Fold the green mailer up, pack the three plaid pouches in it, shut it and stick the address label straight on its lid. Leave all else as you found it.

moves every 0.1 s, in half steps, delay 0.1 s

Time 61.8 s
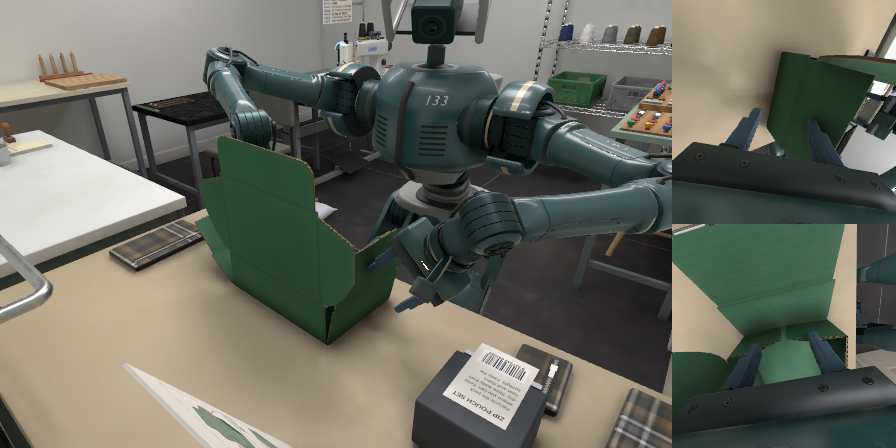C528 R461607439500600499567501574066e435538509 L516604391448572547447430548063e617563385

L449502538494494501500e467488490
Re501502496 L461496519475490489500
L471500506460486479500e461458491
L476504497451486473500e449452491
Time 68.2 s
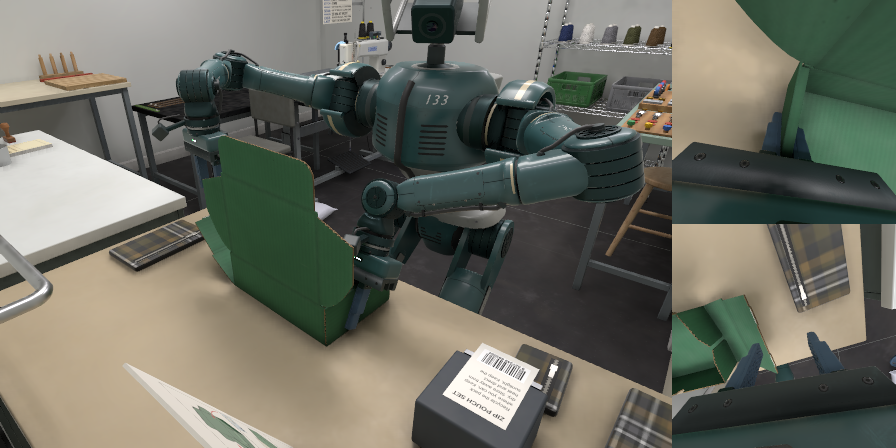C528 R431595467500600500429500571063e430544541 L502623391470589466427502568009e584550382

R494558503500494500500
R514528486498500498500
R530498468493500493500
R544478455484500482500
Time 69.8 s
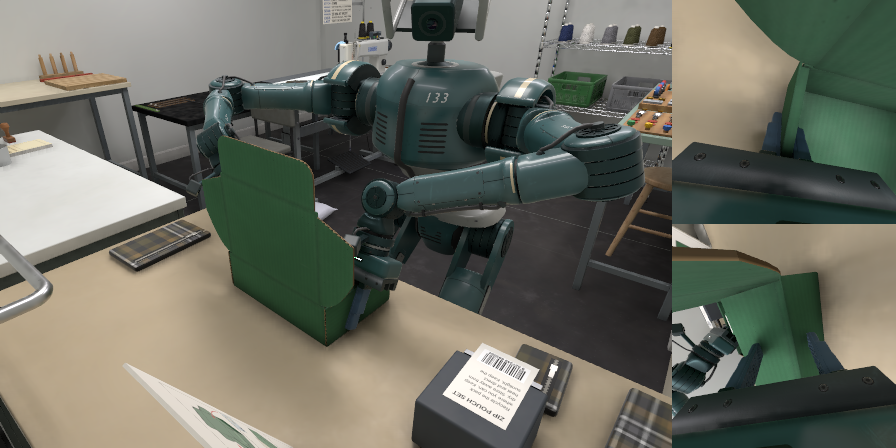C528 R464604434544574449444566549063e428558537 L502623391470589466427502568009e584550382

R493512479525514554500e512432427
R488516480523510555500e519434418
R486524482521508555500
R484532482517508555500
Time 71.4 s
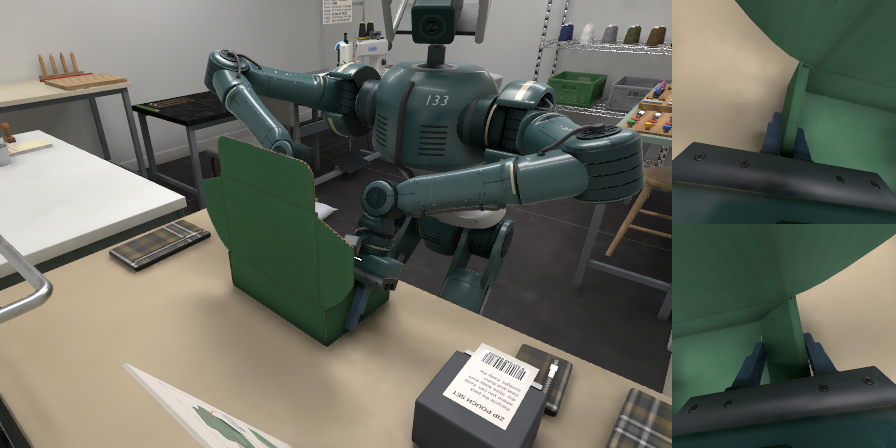C528 R459617428467589468426497567048e438539502 L502623391470589466427502568009e584550382

R482510514
R487514508
R489518507
R489524507
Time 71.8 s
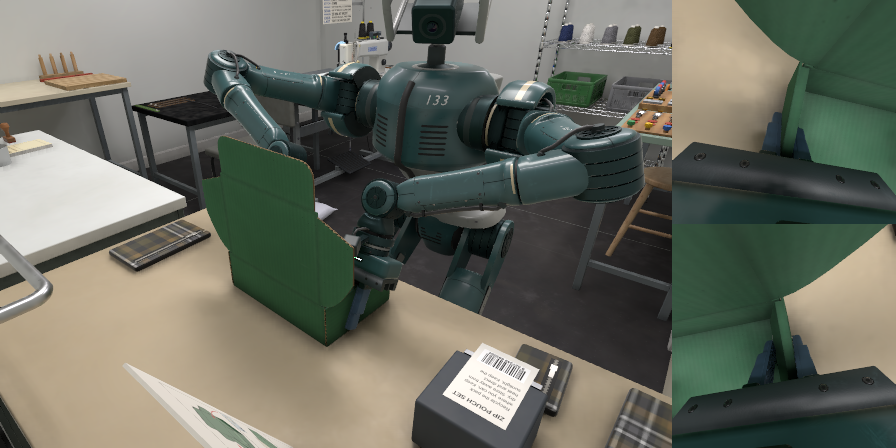C528 R457617429468589467425497566024e436540505 L502623391470589466427502568009e584550382

R491528507
R491530507
R491530507508502503495
hold
hold
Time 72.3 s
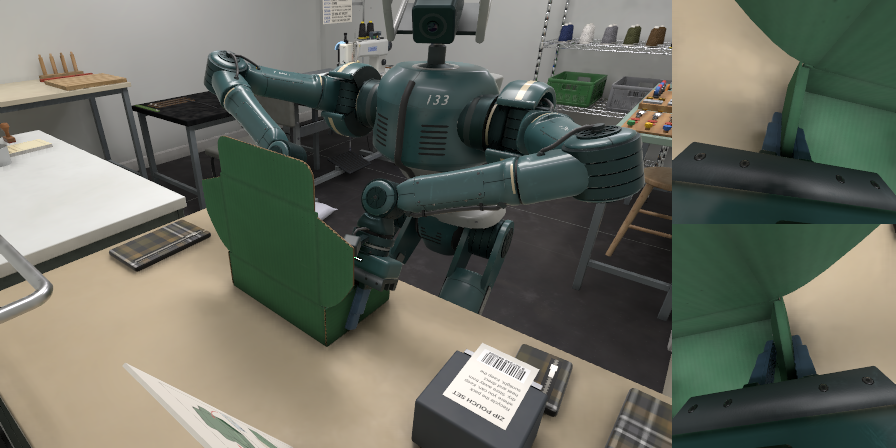C528 R457617429468588466425498566023e436540505 L502623391470589466427502568009e584550382

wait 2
R487530510508502503490
R484532512
R484530512510502503490
R486528512511502506490
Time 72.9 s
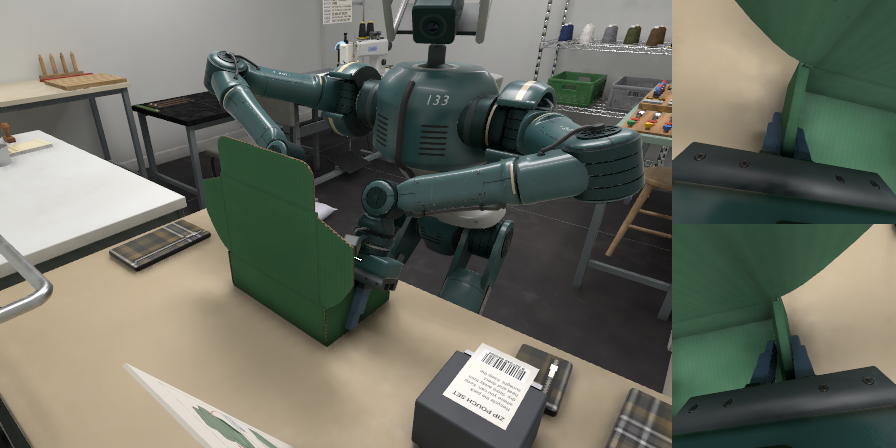C528 R457617430468588465425500566021e435540506 L502623391470589466427502568009e584550382

R487528510511502506490
R489526509511500506491
R491524505510500503494
R494518503508500503490
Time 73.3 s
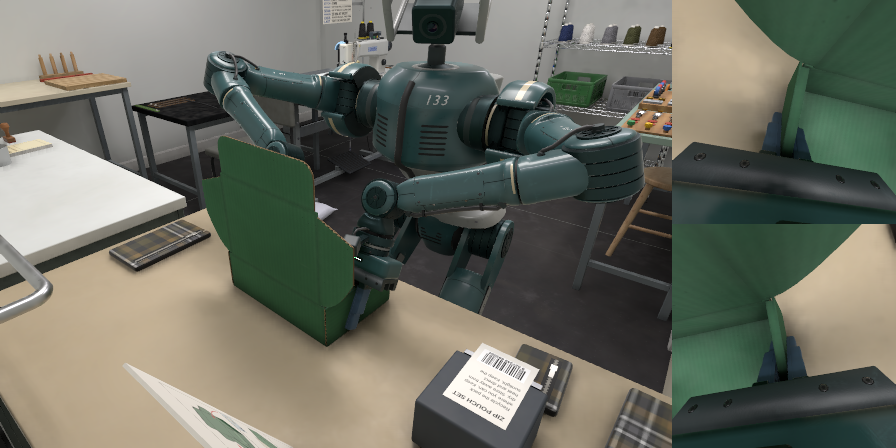C528 R456619431468588467426498567010e435541506 L502623391470589466427502568009e584550382

R494518503506500503500
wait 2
R494530503506500503506
R494544503
R494556503506500503506
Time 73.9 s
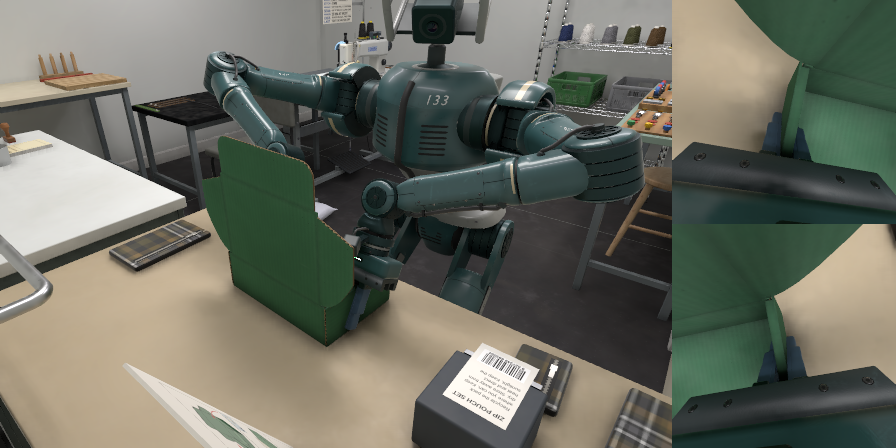C528 R456619431467589467426498567010e435541506 L502623391470589466427502568009e584550382

R496554503e502518482
R494548503
hold
R494544503
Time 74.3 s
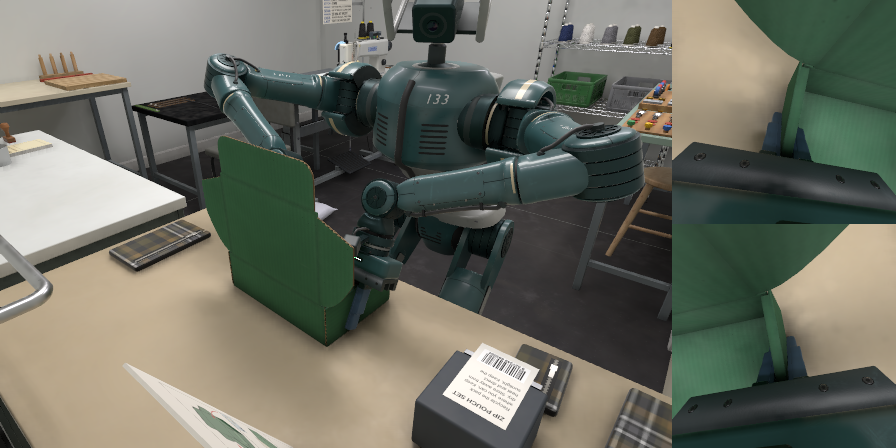C528 R456622431468589468426498567010e436542505 L502623391470589466427502568009e584550382

hold
hold
R497506496500500500500
hold
hold
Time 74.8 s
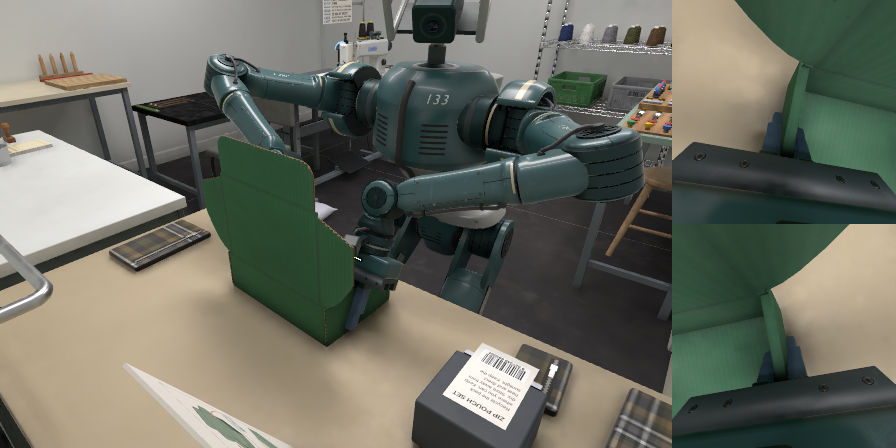C528 R456622431470590469426498567010e436542505 L502623391470589466427502568009e584550382

hold
R498502498500500500500
hold
hold
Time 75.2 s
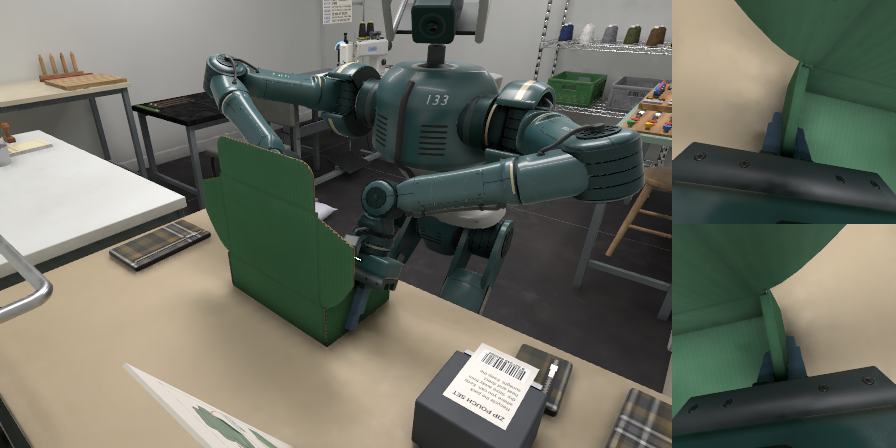C528 R456622431470590469426499567010e435542505 L502623390471589466427502568009e584550382

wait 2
R496522499501500506540 L503514492
R494534503503500508540 L503500494
R497514508506500501540 L503496494
R501478510509500493540 L501498494
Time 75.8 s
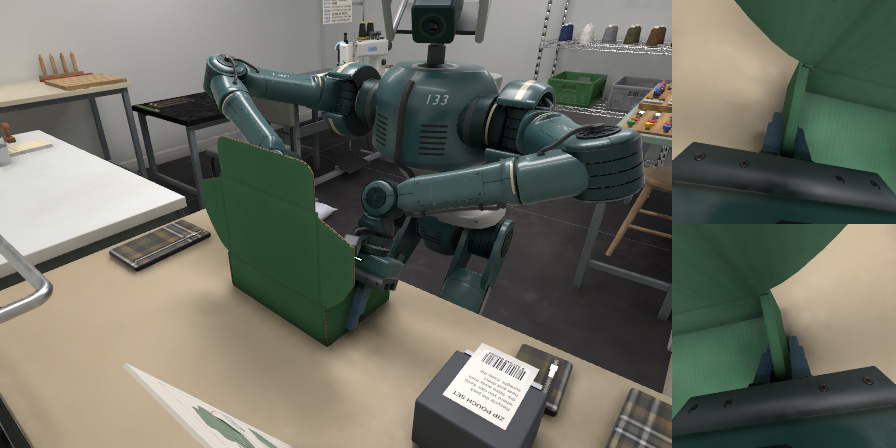C528 R456622431468590469426497567020e436542505 L502623391471589466427502568009e584550382

R505426509510500489540
R508388513510504485540
R491394535511522481540 L500502498496498497500
R466420558511540479540
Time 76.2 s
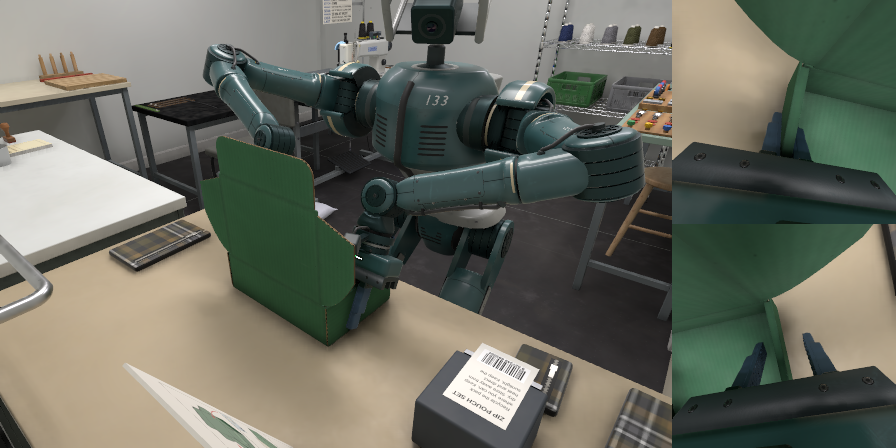C528 R457609433476594477426498568056e436535510 L502622390472589465426503567009e584550382

R443458579509556481540e490488575
R430488590508568487536e490498579
R420502584506574489500
R416504574504574488500
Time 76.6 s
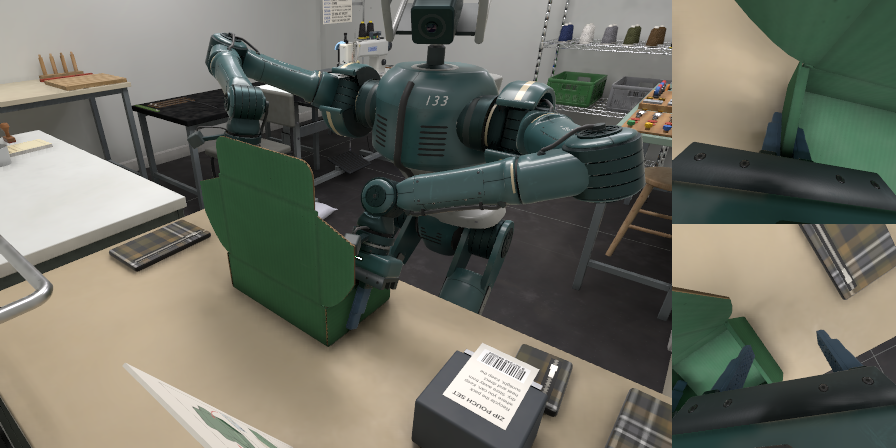C528 R446597449483598491458501591092e434532526 L502622390472589465426503567009e584550382

R408504558504574486500
R400504541502574488500
R394506522500572488500e497510508
R392508508497570490500
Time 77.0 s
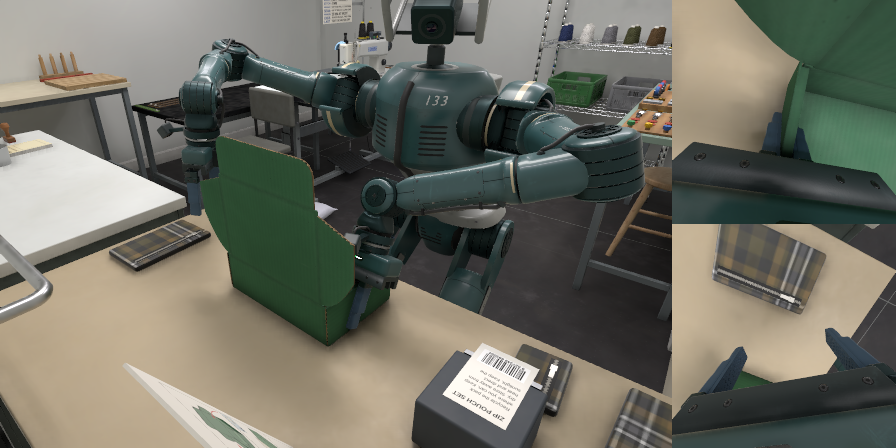C528 R425598462491600500514501599110e432537537 L502622390472589465426503567009e584550382

R403510501497562492500
R419516499499550494500
R450524497499530496500
R474528497498516498500
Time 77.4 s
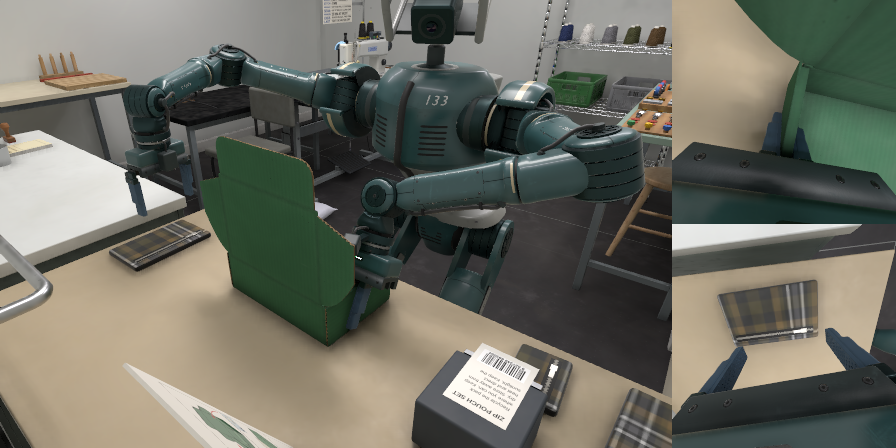C528 R404600464500600501558499582110e431539533 L502622390472589465426503567009e584550382

R490520499
hold
R500502500
hold
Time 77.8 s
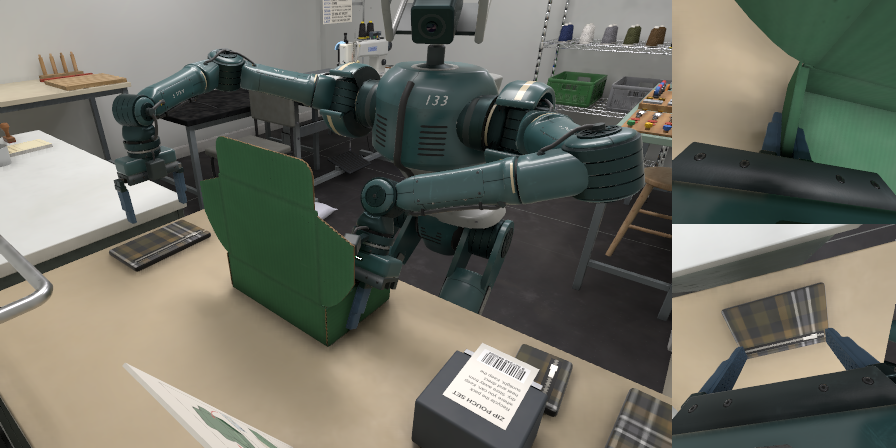C528 R401604463501600500564499577110e430541532 L502622390471589465426503567009e584550382

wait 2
R502500500
R504498501
hold
R500500500
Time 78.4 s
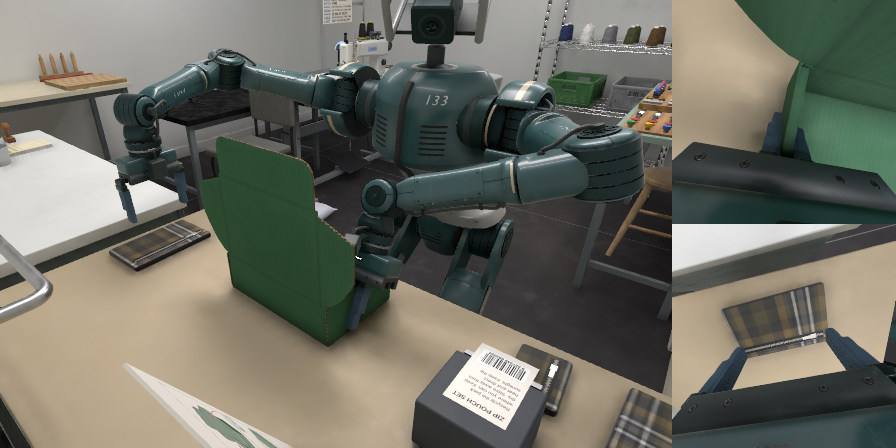C528 R402604463501600500563499577110e430541532 L502622390471589465426503567009e584550382

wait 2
R498518498
R496536497
R497552496500498500500
R495560493
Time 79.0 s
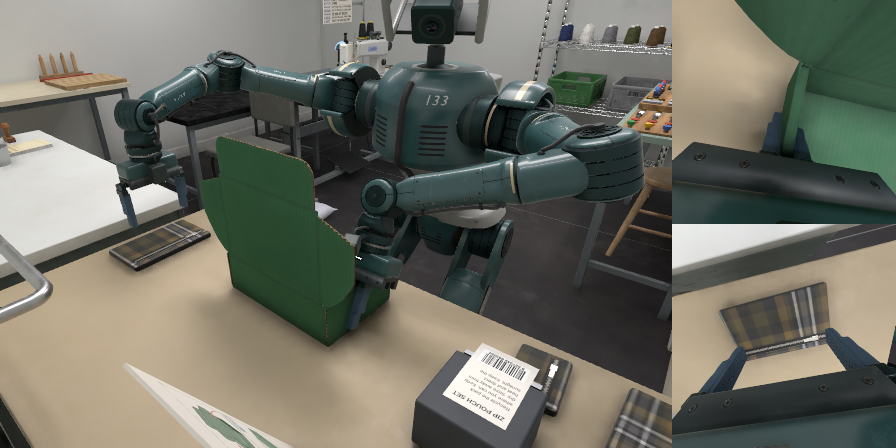C528 R401607463501600500563499577110e430543531 L502622390471589465426503567009e584550382

R495558495500498502500
R494548497
R496534497500498500500e499508490
R498524498
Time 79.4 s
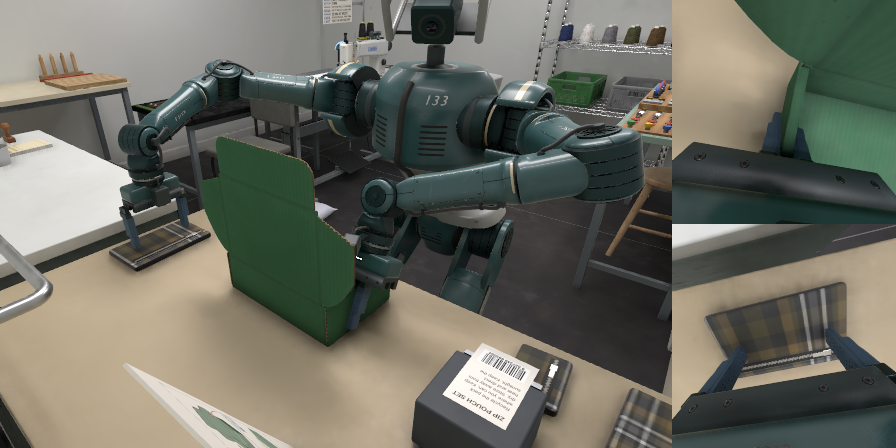C528 R400619462500600500562500578110e429548529 L502622390471589465426503567009e584550382

R500512498
hold
hold
R512514500500488498500
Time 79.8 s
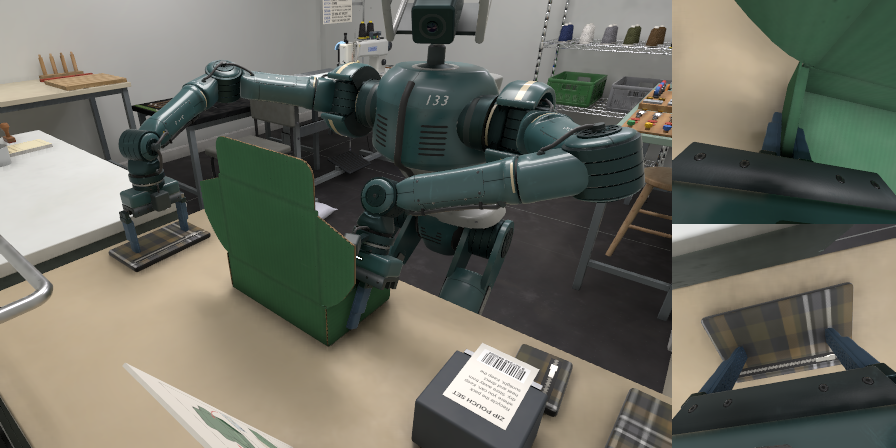C528 R400621462500600500562500579110e429548528 L502622390472589465426503567009e584550382

R524516501500472498500
R538516503500456498500
R544516504500444498500
R550516505500438498500
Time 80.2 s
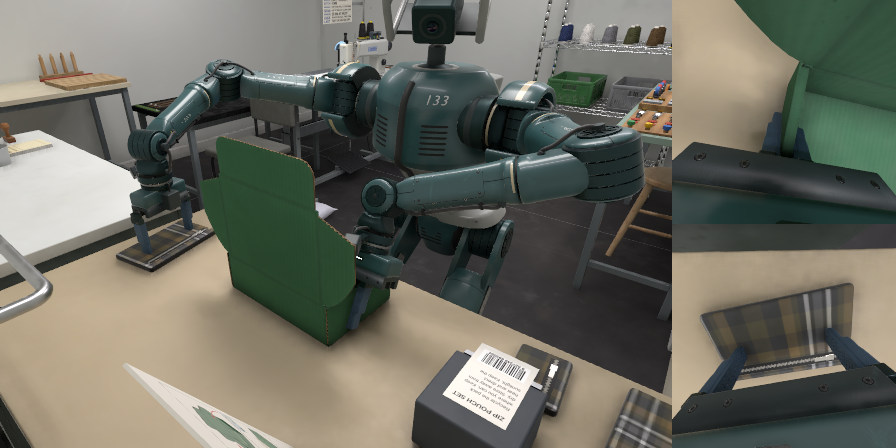C528 R405621461500600500542500591110e429548530 L503622390472589465426503567009e584550382

R550516505500438498500
R552516507500438498500e500498512
R552516507500436498500
R550516507500438498500
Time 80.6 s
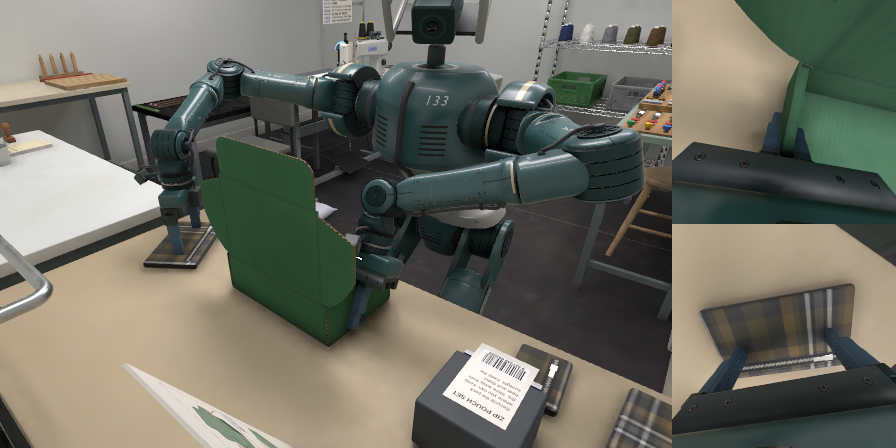C528 R416621462499600500496500600110e429547533 L503622390472589465426503567009e584550382

R550516505500438498500
R554516507500436498500
R554516507502434498500
R552516507502436498500e500500500
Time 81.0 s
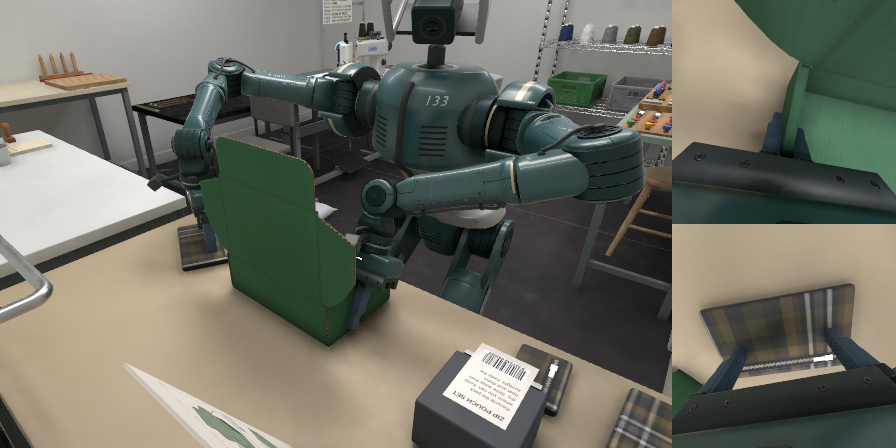C528 R426621462499600500453500588110e429547535 L502622390472589465426503567009e584550382

R550516507500438498500e500498500
R541516507500446498500
R531516506502456498500
R524516503502468498500
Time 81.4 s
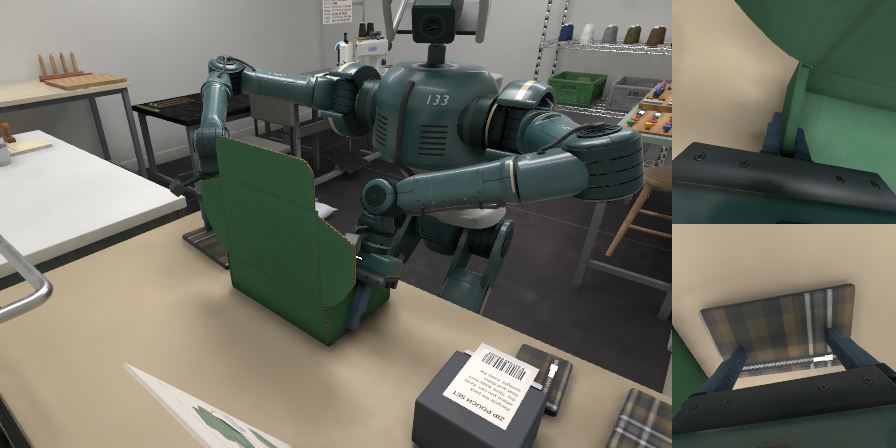C528 R436621463499600500422499563110e429546535 L502622390472589465426503567009e584550382

R516516504500480498500
R509516505500488498500
hold
hold
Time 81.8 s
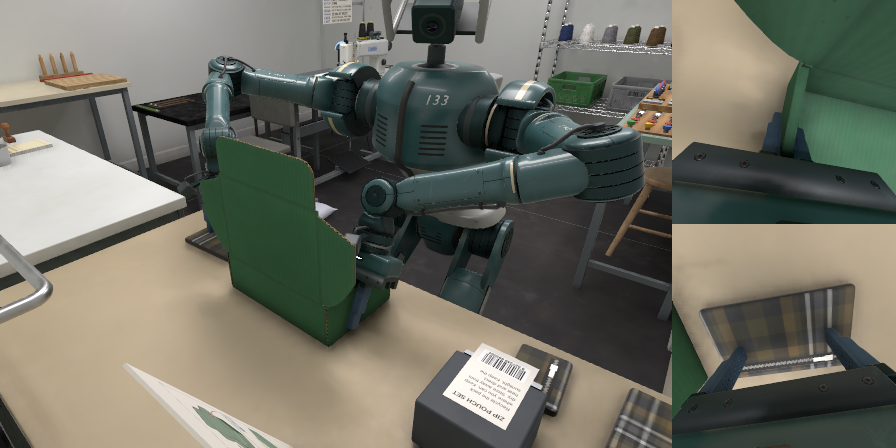C528 R438621463499600500416499554110e429546535 L502622390472589465426503567009e584550382

R499478504502496498460 L498502498496500497540
R490444511502496498460 L498496498496500497540
R458438527498500500460 L504472503503498496540
R429462547498504500465e507500557 L507446507509498493540
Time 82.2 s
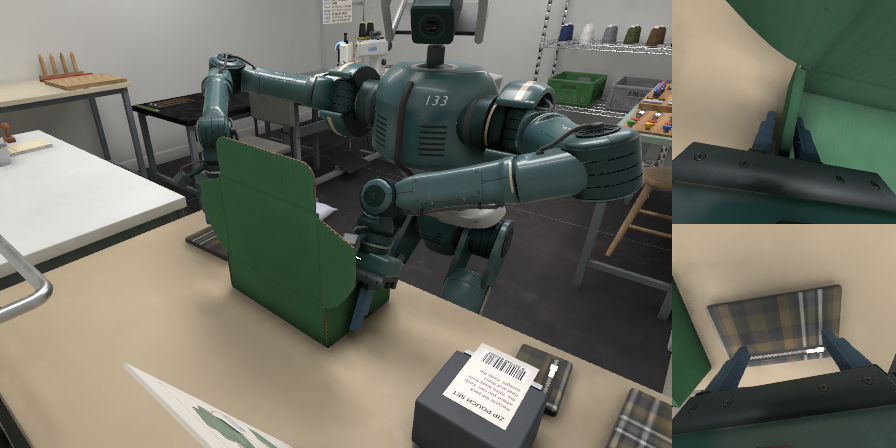C528 R436613465499600501415499553096e430545537 L503621390473590465426504567029e584549382

R414484559500506500500e508506560 L509418511516500488532
R409494561500508500500e509512556 L506402519522500485500
R422500554500506500500 L484416544522498487500
R436500544502504502500 L456446571520496486500
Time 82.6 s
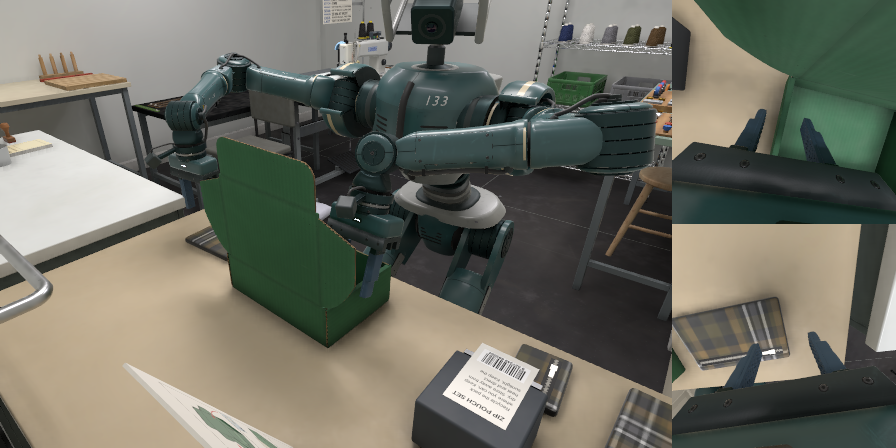C528 R418610478500600500418500557065e431546550 L504603393481595477426501567049e586542383

R451500532502504502500 L436476586516494488500
R469500520 L428496589513494490500
R485500510500502500500 L425504591513496492500e396494543
R494500503 L425504593511496491500e398496551
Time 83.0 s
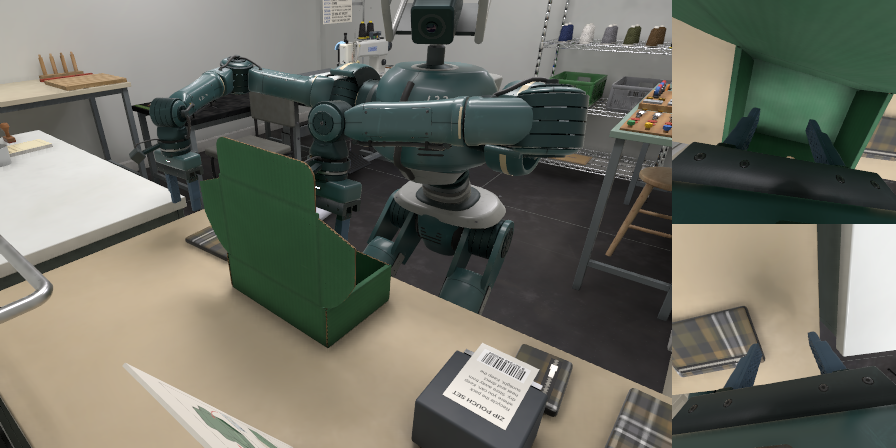C528 R408610484500600500419500559065e432548555 L490598412490599488423500564065e567538389

L427502593511494491500
L429504592511494491500
L437504578511496493500
L449506564509498495500
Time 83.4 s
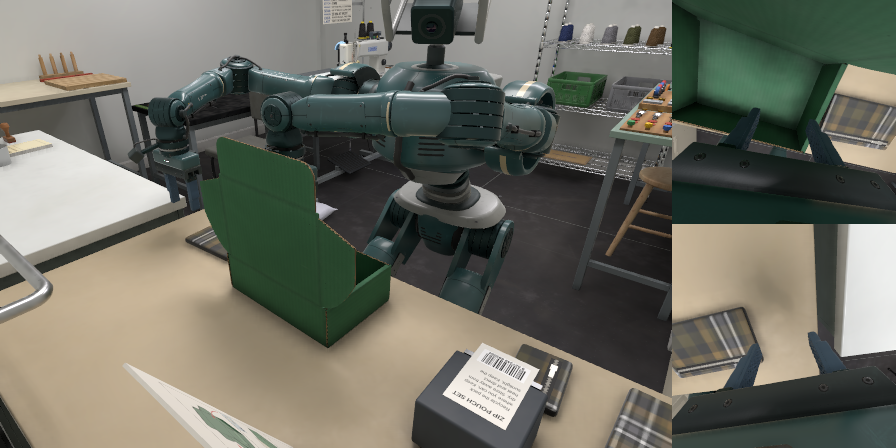C528 R408610484500600500420500559065e432548555 L474599432498600496421501561065e545539401

L466512542504498497500
L479516523502498498500
L490512511
hold
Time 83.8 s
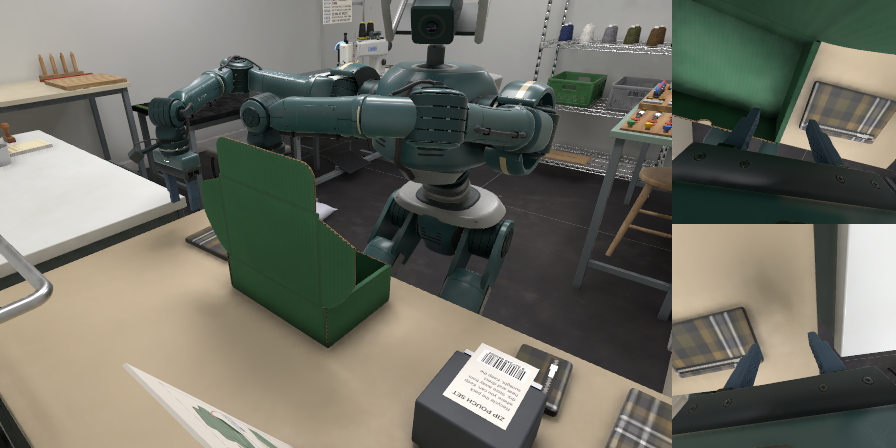C528 R408610484500600500420499559065e432548555 L467601440501600499420501560065e535542410

hold
hold
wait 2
L500498500
hold
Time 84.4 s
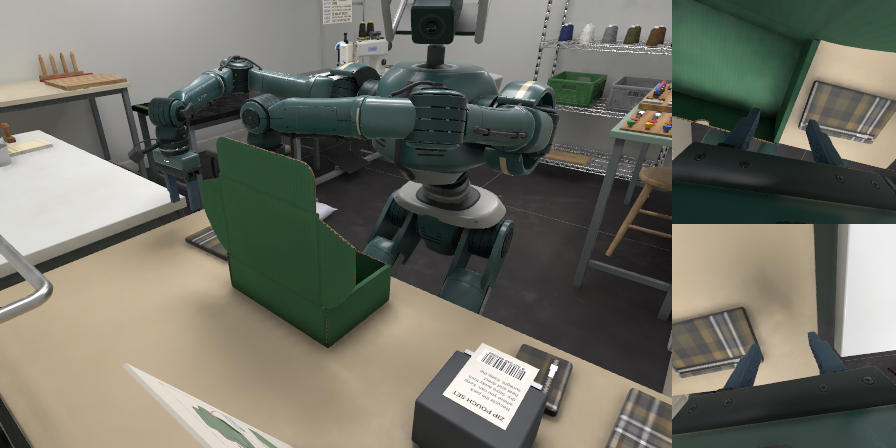C528 R408610484500600500420500559065e432548555 L467602440500600499420501560065e535542410

hold
hold
R504512501 L508516499
R506526501 L514536498
R506538501 L512560500500502500500
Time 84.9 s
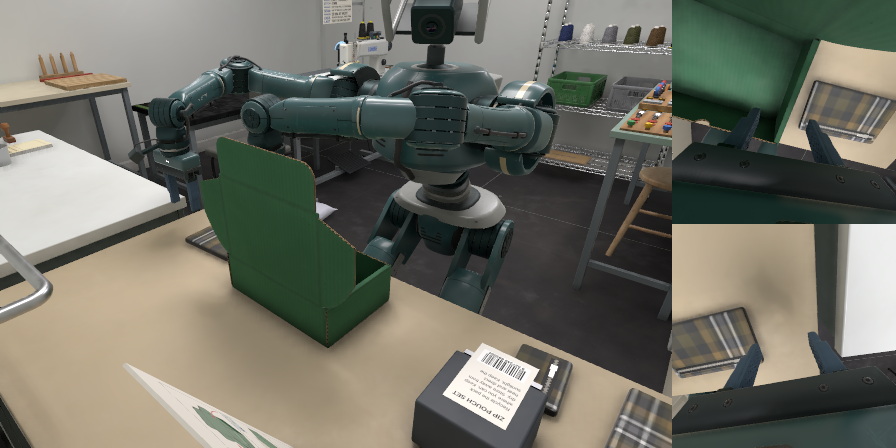C528 R408611484500600500420500559065e432548555 L468602440500600499420501560065e535542409

R502546500 L504576499
R500544500 L500574500
R500534500 L500558502
R502524500 L500542500
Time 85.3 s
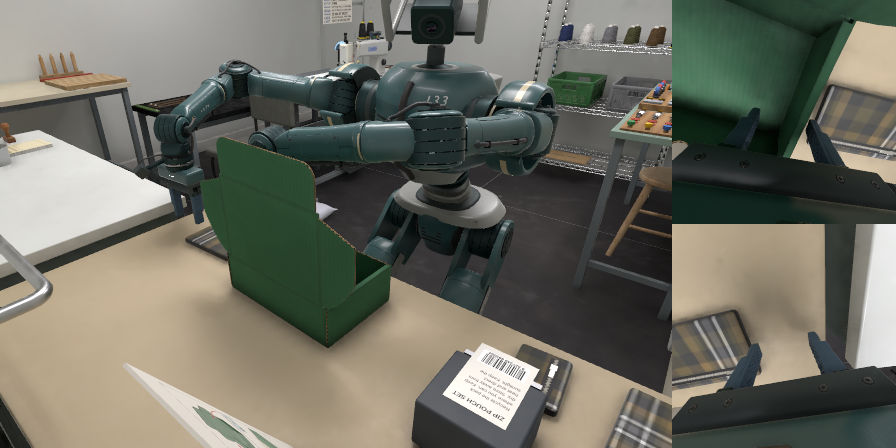C528 R409620484500600500420500559065e432551554 L469617440500600499420501560065e535550407

R502518500 L498530500
R506510497 L493514505
R511502491 L489504511
R513500490 L487500510
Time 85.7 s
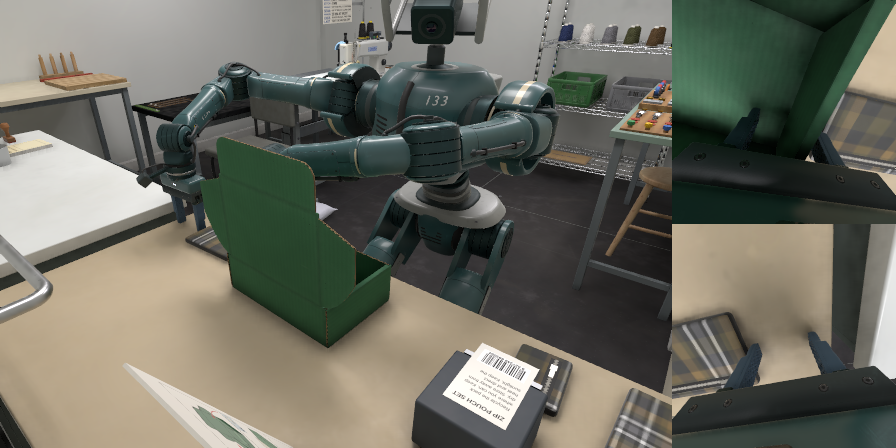C528 R410624484500600500420499559065e431552554 L468624440500600499420500560065e534553408

R511500491e499490492 L489500509
R507500495e499490492 L493500505
R507500495e499496494
Re500500500 L495500505502500502500
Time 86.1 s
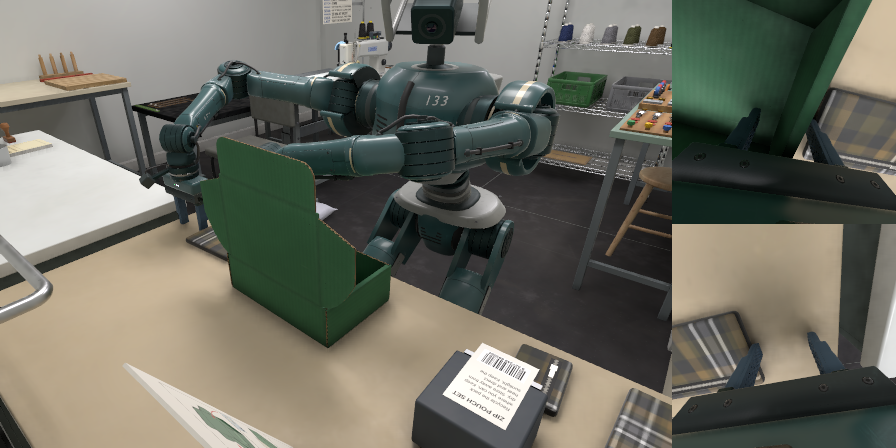C528 R411624482499600501420499560064e431551552 L467624442501600499420501560064e532554410

hold
R505496495 L495496505
R505476495 L495476505
R505448495 L495448505
R507420495 L495418505
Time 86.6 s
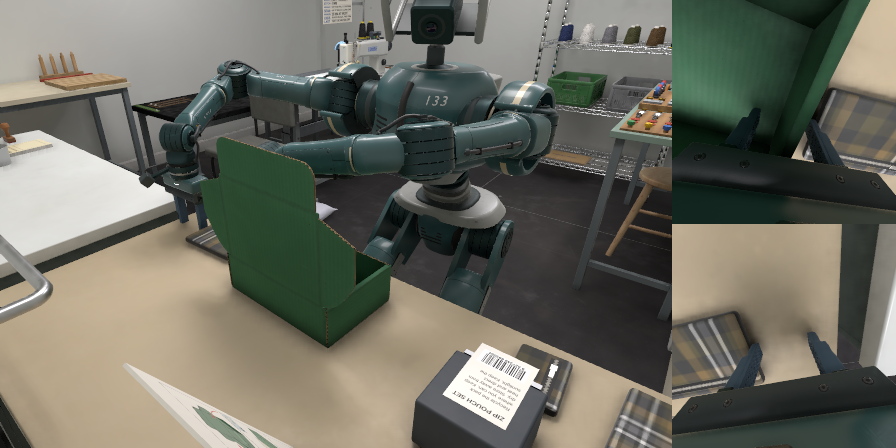C528 R411622482499600501420499560064e431550553 L467622442501600499420501560064e533553410

R509402493498500498500 L497402504e510444503
R520402483 L507402491
R536414469498502498500 L523412477502502502500
R559446447 L544446453
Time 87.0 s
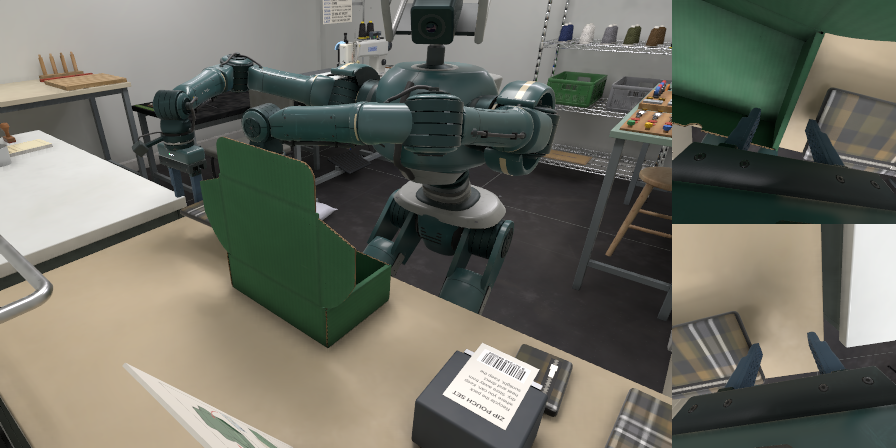C528 R413603482499600501420499560064e432546554 L468603440501600499420502560064e535542410

R580478432498502498500e497466449 L561478437504504503500
R589496425498504498500 L568494428504506503500
R589498425498504498500 L570496429502506500500
R588498427498504498500 L570498431502504500500
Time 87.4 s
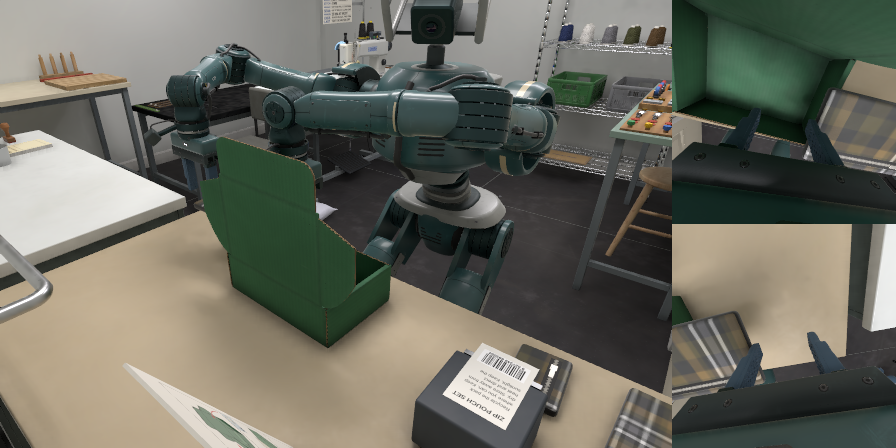C528 R427596469499600501422498562064e432539544 L481596427500600499422501562063e549539398

R591498423498504498500 L572500427502504502500
R591498423496504497500e511474419 L572500427502506502500e588502461
R589500425496504497500e515476419 L570500429
R579502434e516484423 L558502439502504500500
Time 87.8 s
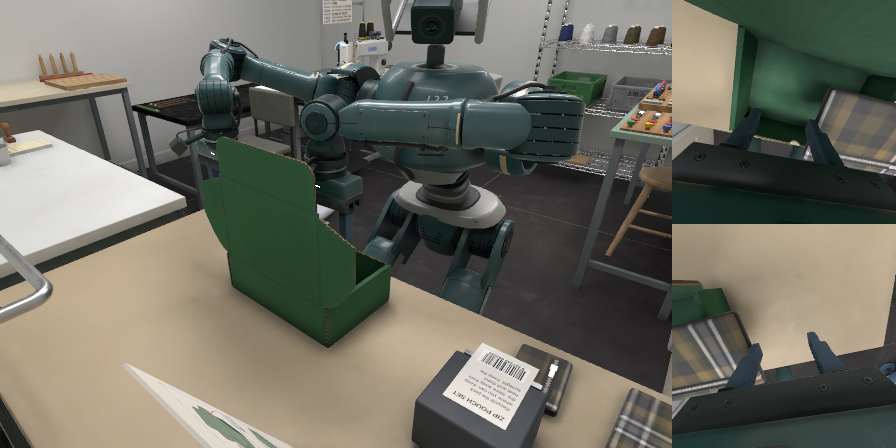C528 R445596454498600502424498565064e433534527 L497597410500600499424501565063e568539388

R568510440496502497500e517492432 L551508448502504500500
R555516453 L537518463
R543520465 L525522475502502502500
R525512479496500497500 L511512491
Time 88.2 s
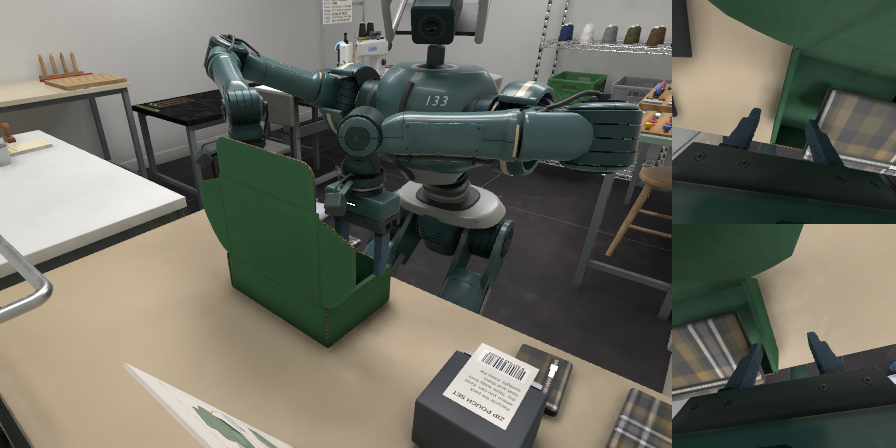C528 R458599443498600502426497567064e436532513 L509599398501600499425502566063e582542384

hold
hold
R507498493
R507502493 L493504505
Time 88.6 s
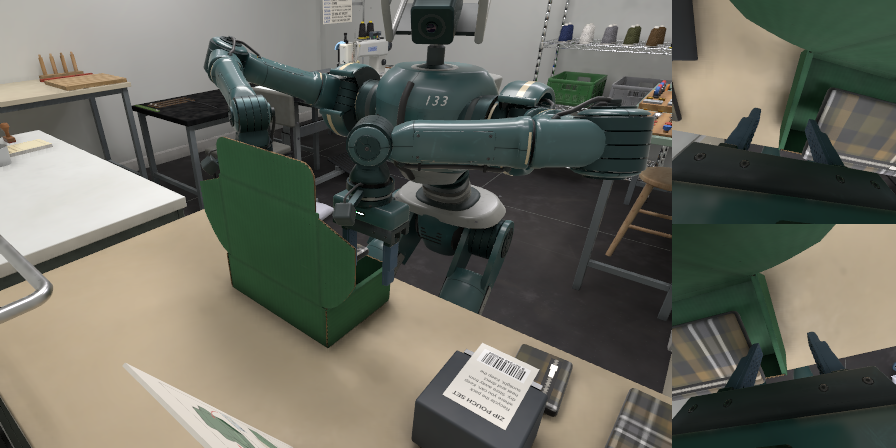C528 R460601441498600502426498567064e437533510 L512601396501600498425502567063e585543383

R507526493 L493528505
R509554493 L495554507
R511570493 L497572506
R511574491e497530479 L498576502
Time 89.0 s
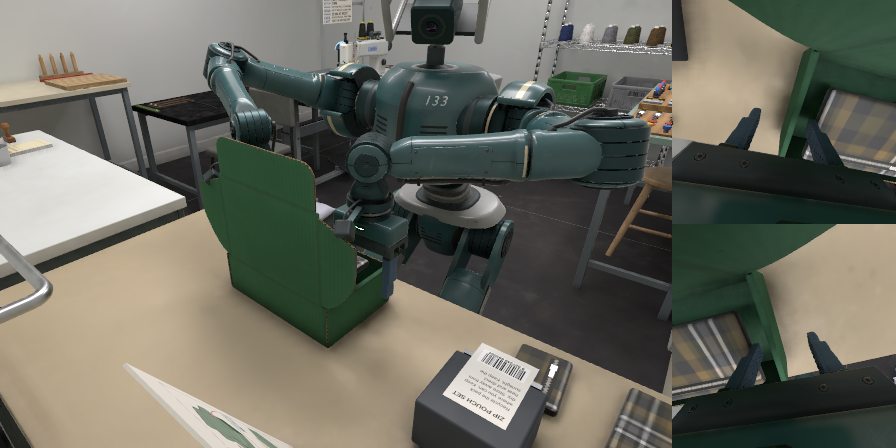C528 R461609441498600502426498567064e436536509 L512609395501600498425502567063e584546383

R513564490e501524478 L500566502
R514548488 L502548502
R511532489 L499532504
R509520491 L495520505
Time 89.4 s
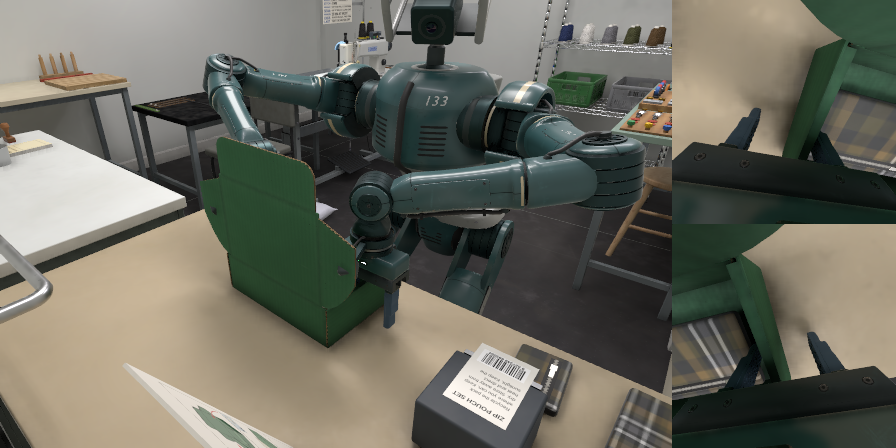C528 R462622440498600502426498567064e436541505 L513622394501600499425502567063e585552382

R507510493
L495504507
hold
R507502495498500498500
R504502497 L495502505
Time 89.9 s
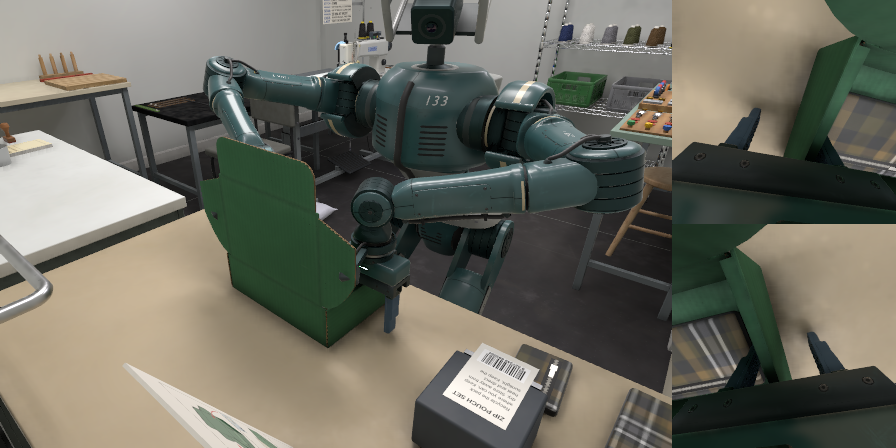C528 R462623439499600501426498567064e436543504 L513623394501600499425501566063e585554381

R496500503 L500500502
R486492512 L504492497
R487460510 L504462497
R495428505 L504428499e512462504
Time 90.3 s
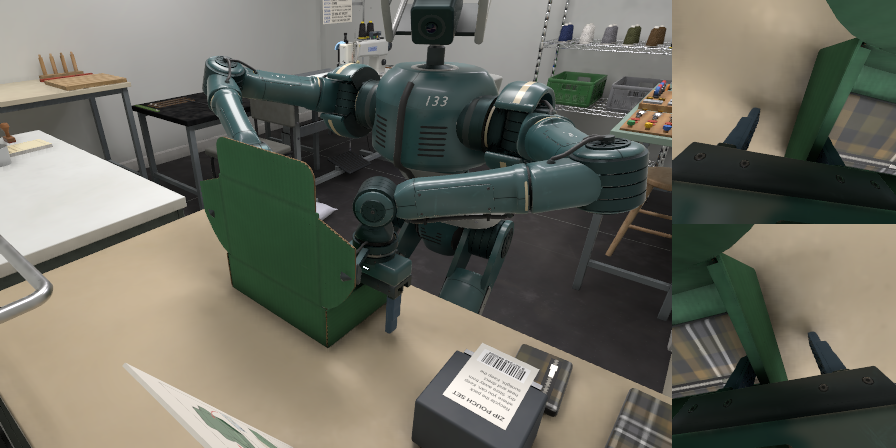C528 R460622441500600500426499567065e435543506 L514622394500600500426500567065e586553381

R500408500 L502406500e505452507
R498406500 L500404500e505458507
R498440500 L500440500e501478504
R500480500 Le500490502
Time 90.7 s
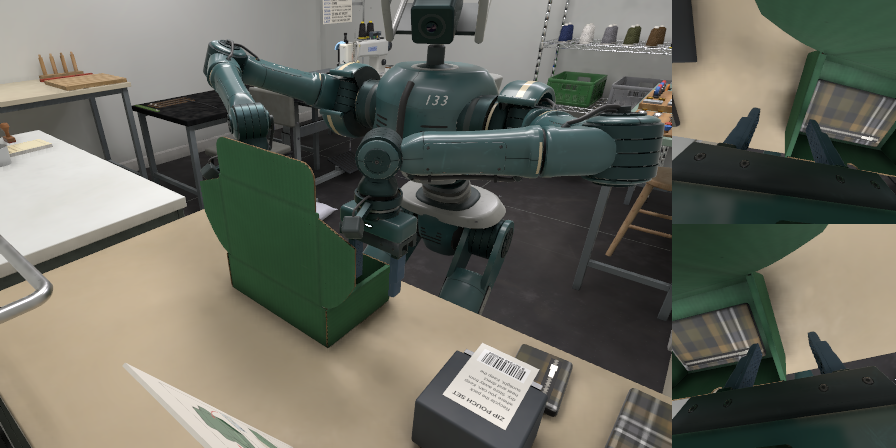C528 R460602441499600500426500567065e436535511 L514602394499600499426500567065e588545382

hold
hold
R500500500
hold
hold
L500500500
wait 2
R493480509496500497500 L513490490500484500540
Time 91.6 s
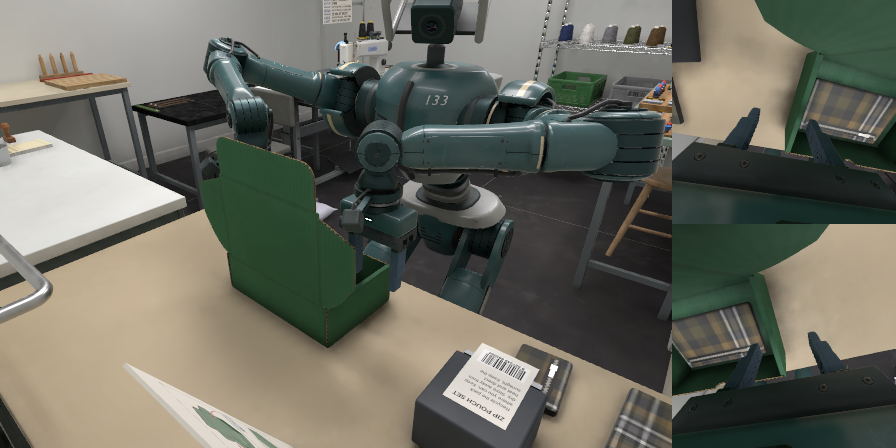C528 R460602441500600500426499567065e436534511 L514602394500600499426500567065e588544383

R485460520493500493500 L531480476500466500540
R477446537490500487500 L549482464500448500540
R467442552484500482500 L562492456500432500534
R462440560483500480500e488514609 L567498452500426500500
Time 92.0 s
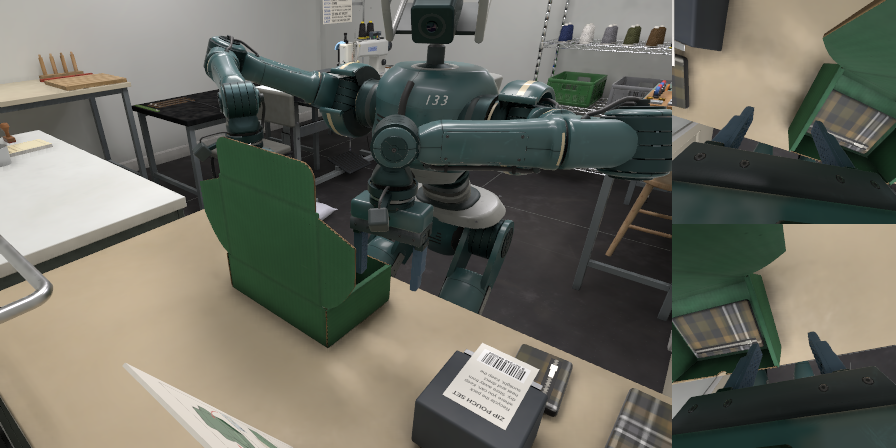C528 R457594446505600495426507567065e434533521 L520599389500600499412500548085e595543383

R462440558483500480500e497516600 L567500452500426500500
R465448550484500482500e501520585 L569500451500424500500
R472460541488500486500 L567500450500426500500
R480470530491500491500 L567500450500426498500e555506513
